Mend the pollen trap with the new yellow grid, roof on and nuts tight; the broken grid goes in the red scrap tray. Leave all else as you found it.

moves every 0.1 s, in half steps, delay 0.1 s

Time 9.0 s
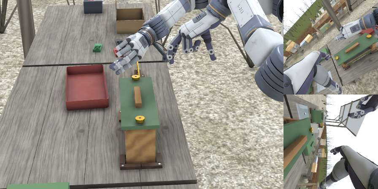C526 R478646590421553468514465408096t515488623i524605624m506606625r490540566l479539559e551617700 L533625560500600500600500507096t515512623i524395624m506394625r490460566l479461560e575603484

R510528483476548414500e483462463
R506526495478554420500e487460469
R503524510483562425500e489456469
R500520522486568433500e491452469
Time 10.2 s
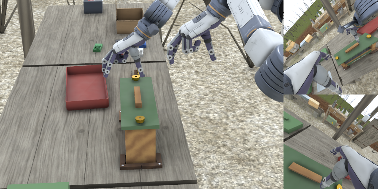C526 R483656606497599490400497503096t515488623i524605624m506606625r490540566l479539559e546593684 L533625560500600500600500507096t515512623i524395624m506394625r490460566l479461560e575603484

R515482555505564487500e506466483
R517480551505560491500e504470484
R516480547507556493500e507470485
R518478542508550495500e505474486
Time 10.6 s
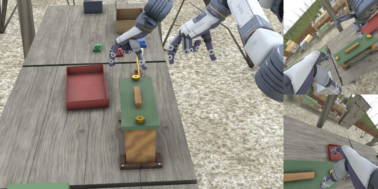C526 R486653616501600493410504544096t515488623i524605624m506606625r490540566l479539559e548587681 L533625560500600500600500507096t515512623i524395624m506394625r490460566l479461560e575603484

R516478539508544497500e507474487
R515480533506538499500
R515484527506532499500
R512484523506528499500
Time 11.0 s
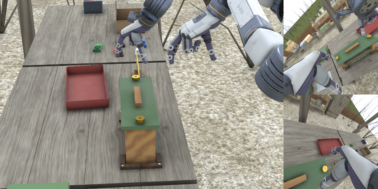C526 R489649623501600496425503566096t515488623i524605624m506606625r490540566l479539559e549582679 L533625560500600500600500507096t515512623i524395624m506394625r490460566l479461560e575603484

R510488519504522502500
R507490513504516502500
R505494510502510500500
R502496504
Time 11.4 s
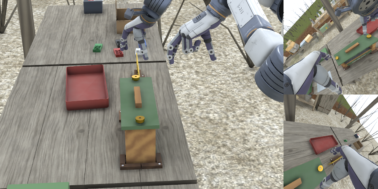C526 R491646627500600500437500578096t515488623i524605624m506606625r490540566l479539559e549581678 L533625560500600500600500507096t515512623i524395624m506394625r490460566l479461560e575603484

hold
hold
R500502500500506500500t500506501i500491501m500493500 L492506499500520500500t500494501i500509501m500507500
R500502500500512500500t500512501i500485501m500488500 L484512498500542500500t500488501i500515501m500512500
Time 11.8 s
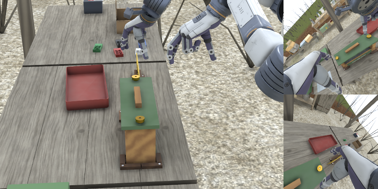C526 R492646628500600500438500579096t515488623i524605624m506606625r490540566l479539559e549580678 L533625560500600500600500507096t515512623i524395624m506394625r490460566l479461560e575603484

R500504498502520500500t500513501i500486501m500488500e496498478 L473520494500568500500t500487501i500514501m500512500
R500504498502524500500t500513500i500489500m500488500 L467524493500586500500t500487500i500511500m500512500
R500506498502530500500t500512500i500489500m500488500 L465528493502596500500t500488500i500511500m500512500
R500506500500534500500t500513500i500490500m500488500 L463528493502600500500t500487500i500510500m500512500
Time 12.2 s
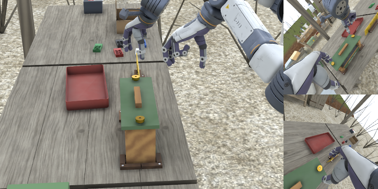C526 R492647628500600500449500586071t515503624i524588626m506591625r490540566l479539559e548580675 L528628559500600499592499461071t515497624i524412626m506409625r490460566l479461560e580609479

R500508500500540500500t500512500i500490500m500488500 L461528496502600500500t500488500i500510500m500512500
R500506502500542500500t500504500i500495500m500495500 L459528496502600502500i500503500m500503500r500500499
R500508500500542500500t500503500i500497500m500495500 L461528496502600502500t502472495i499513498m500512497r500500497l500499498
R500508500500542500500t500504499i500497499m500497499e491512469 L461530494500602502500t500495499i500505499m500504499r500500499l500499500e452522545
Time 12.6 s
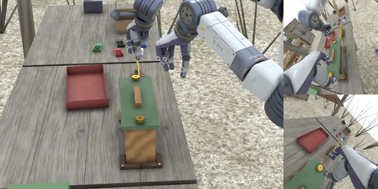C526 R492648628500600500474500596049t515515624i524577626m506579625r490540566l479539559e546583669 L521634558501600500549500413047t515483624i524422626m506420625r490460566l479461560e580617479

R500508500500542500500t501524496i499487498m500488497r500500498l500500498e493512469 L461530494500602502500t502474493i499515497m500517496r500500498l500500498e441514558
R502508502500544500500t500507499i500496499m500496499r500500499l501500500 L461528496500602502500t499513502i500495501m500497502r500500502l500500501e434510570
R502508502500544500500t500496501i500503501m501502501r500499500l500500501 L461528496500602502500e429502583
R500508502500542500500r500500501 L461526496500600502500e428492593
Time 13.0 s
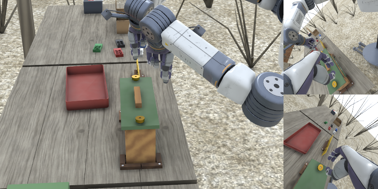C526 R492649628500600500502500600028t515528623i523570624m506571624r490540565l479539559e545586664 L514639557500600501484501401025t516470622i523430625m506430624r490460565l479461559e569621489

R500510500500542500500 L461528496498600500500e435470597
R500512500500542498500m500501500 L463528495498598500500e445448594
R500510500500536500500e497516484 L470524497498584502500e458436582
R500508502500528500500e495518486 L476520496500568502500e468428567
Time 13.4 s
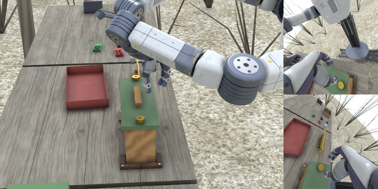C526 R492651628500600500530500595044t515517625i524576626m507576625r490540566l478539560e543590659 L507645556501600500427501431043t515483624i523424625m506424626r490460566l479460559e557617507

R502506500500524500500e497512488 L480516498500558502500e480420566
R502508500500522500500 L480516496500552500500e485420574
R502508500500520500500 L480514496500548500500e487432580
R500510502500516500500e499504490 L482518496498544500500e489446579
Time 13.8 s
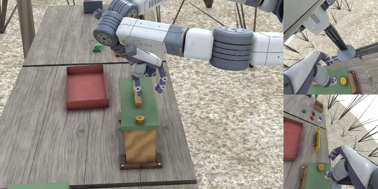C526 R492653628500600500545500589044t515517625i524576626m507576625r490540566l478539560e542592656 L503648556501600501407501464044t515483624i523424625m506424626r490460566l479460559e552602520

R500510500500516500500e499502488 L484518496498544502500e492456583
R500508500500516500500e499502488 L484520496500544502500e494468589
R500512498500514500500 L483526494500546502500e494490583
R500518500500512500500 L484538496500548502500
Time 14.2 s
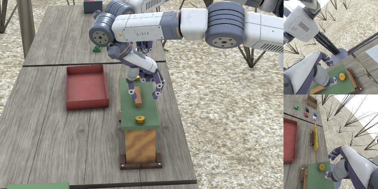C526 R492655628500600500554500584044t515517625i524576626m507576625r490540566l478539560e542593654 L499651555500600501400500492044t515483624i523424625m506424626r490460566l479460559e550594536

R500524500500510500500 L488546497498544500500e492532525
R500522500500508500500 L492540497498528500500e492530505
R500518500 L496524496e496520496
R500510500 L498512498
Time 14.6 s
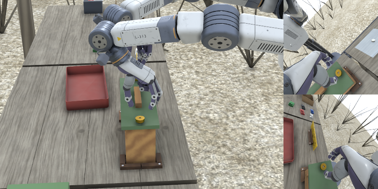C526 R492658628500600500559500581044t515517625i524576626m507576625r490540566l478539560e542596654 L497658555500600500401500516044t515483624i523424625m506424626r490460566l479460559e549598544

R500504500 L500506500500500500500
R500502500
hold
hold
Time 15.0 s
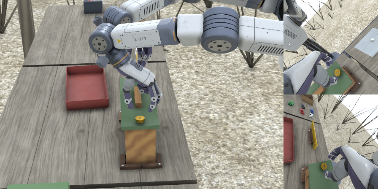C526 R492660628500600500560500580044t515517625i524576626m507576625r490540566l478539560e541597654 L497660555500600500401500517044t515483624i523424625m506424626r490460566l479460559e549599544

hold
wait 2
R500502500 L500502500
R500508500 L500508500
R498512500 L498512500
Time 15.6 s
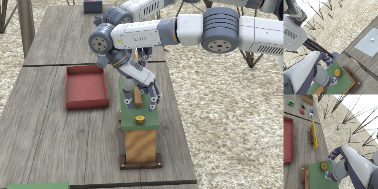C526 R492660628500600500560500580044t515517625i524576626m507576625r490540566l478539560e541597654 L497660555500600500401500517044t515483624i523424625m506424626r490460566l479460559e549599544

R498512500 L498512500
R498512500 L496512500
R498512500 L496512500
R498512500 L498512500
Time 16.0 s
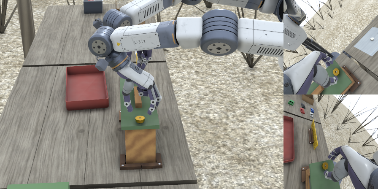C526 R492662628500600500560500580044t515517625i524576626m507576625r490540566l478539560e541598653 L496662555500600500401500517044t515483624i523424625m506424626r490460566l479460559e549601544

R498510500 L498510500
R500512500 L498510500
R500512500 L500512500
R500512500 L500512500e501510492
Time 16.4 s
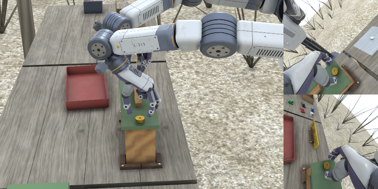C526 R492665628500600500560500580044t515517625i524576626m507576625r490540566l478539560e541600653 L496664555500600500401500517044t515483624i523424625m506424626r490460566l479460559e548603545

R500512500 L500512500
R500512500 L498512500
R500512500 L498510500
R500508502 L500510500
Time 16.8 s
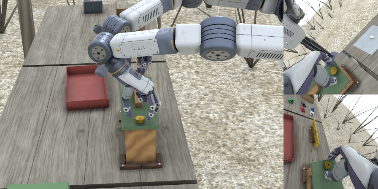C526 R492667628500600500560500580044t515517625i524576626m507576625r490540566l478539560e541601653 L496667555500600500401500517044t515483624i523424625m506424626r490460566l479460559e548605544

R500506500 L500508500
R500506500 L500506500
R500506500 L500504500
R500506500 L500504500
